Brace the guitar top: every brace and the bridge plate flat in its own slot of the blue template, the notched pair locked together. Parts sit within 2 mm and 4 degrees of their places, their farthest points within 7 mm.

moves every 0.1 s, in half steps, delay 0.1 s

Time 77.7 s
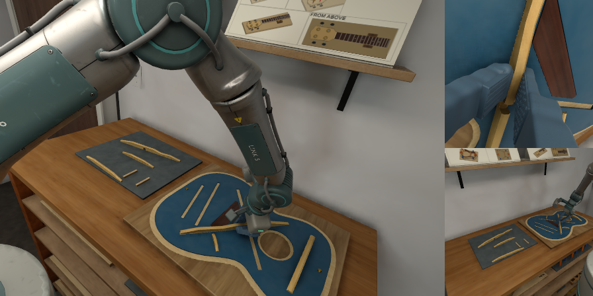C528 R533631372490591539479459589009e483500319

hold
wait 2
R497498500500500500505
hold
hold
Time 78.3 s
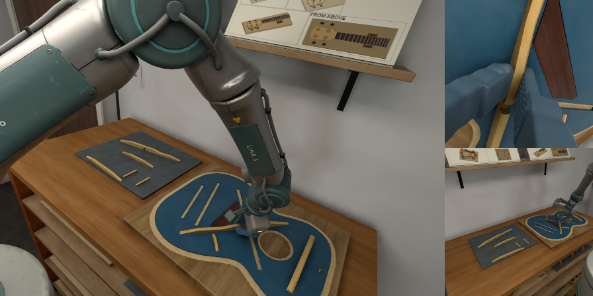C528 R533631371491591539479460589009e483500319

hold
hold
hold
R499486499
R496474501
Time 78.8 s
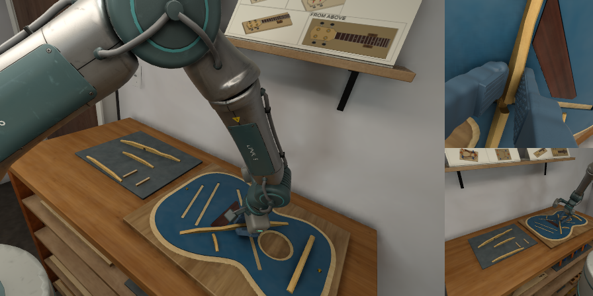C528 R533631372491592539478460589014e483499319

R485466513499502499500
R470468527497504500500
R454476544494508500500
R444484558493510498500
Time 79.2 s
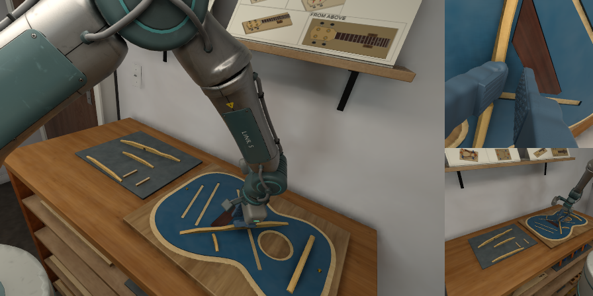C528 R529625376492592538481462590014e477495321

R431490570492512497500
R425492575490514498500
R422494580492514500500
R422496580493514501500
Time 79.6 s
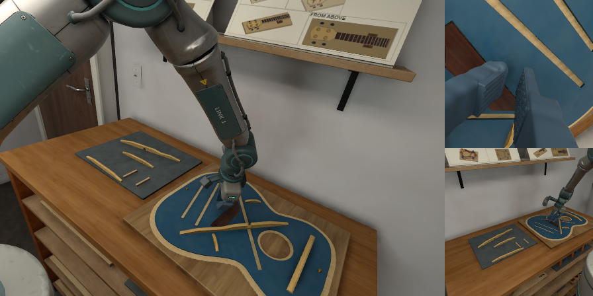C528 R514624392497595532489468594014e467492331

R422498580494514500500
R422498580494516500500
R420498582496516498500
R420496582497514500500
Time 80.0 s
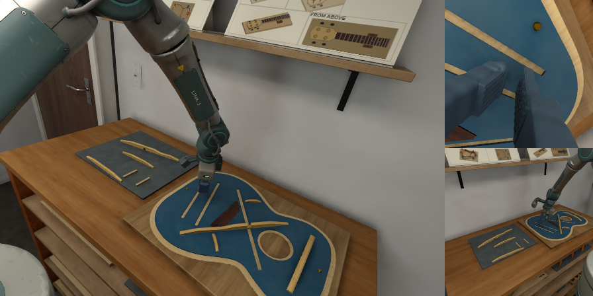C528 R499624408500596528499472596014e458492341

R420496582497514500500
R423498582499514501500
R423498582500514500500
R422498580503514500500
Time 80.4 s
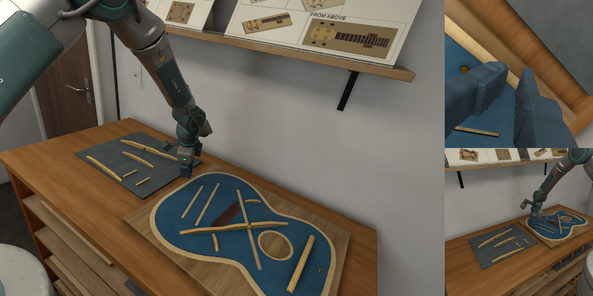C528 R485624423502596526508474596014e450493348

R422496580503516500500
R423496582503516500500
R423498582504514499500
R423498582506514500500
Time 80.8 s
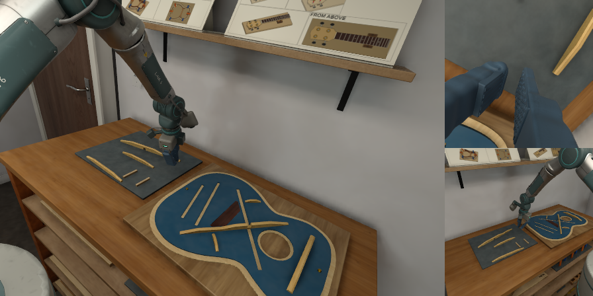C528 R469624440506596527518473595014e441497356

R423498582506514500500
R426498582507514499500
R429500574507514499500
R437500567507512499500
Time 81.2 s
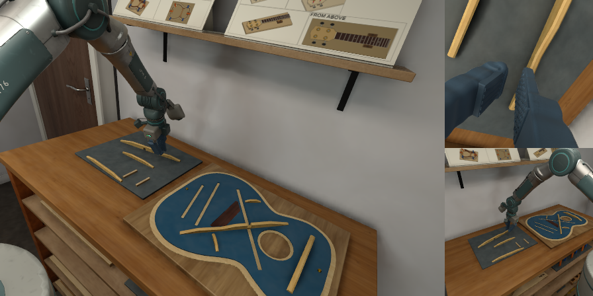C528 R452624459509595530528469591014e429504366

R446504556506510498500
R456508547504508499500
R467512535504506499500
R479512524503504500500
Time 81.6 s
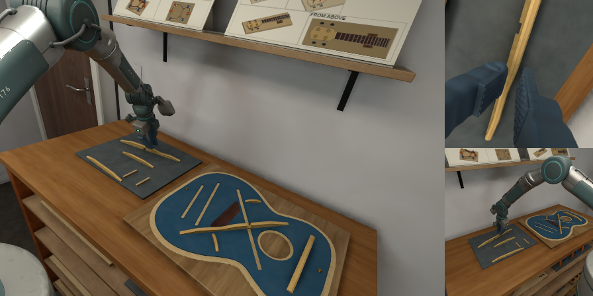C528 R443626469512594531533466588014e424509371

R488512511503502500500
R494510502
hold
hold
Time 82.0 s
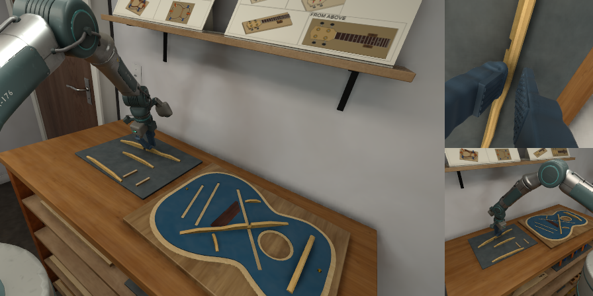C528 R440629472513594532534465587014e422513373

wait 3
R504498496
R506498495
hold
hold
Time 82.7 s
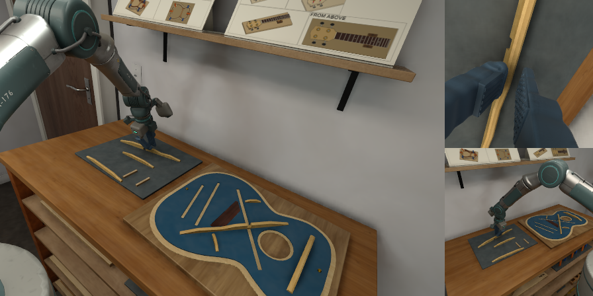C528 R441629471513594532534465587014e423513373

hold
R497498497
R497502497
R497512497
R500522497
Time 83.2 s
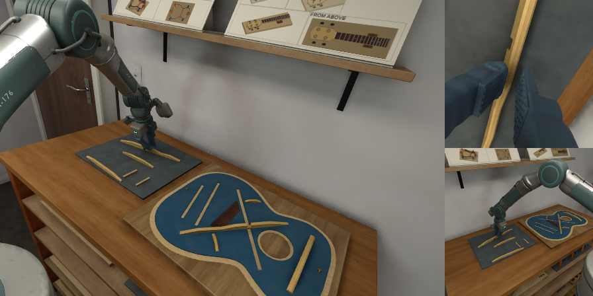C528 R441630471513594532534465587014e423513373

R501522499
R501514499
hold
hold
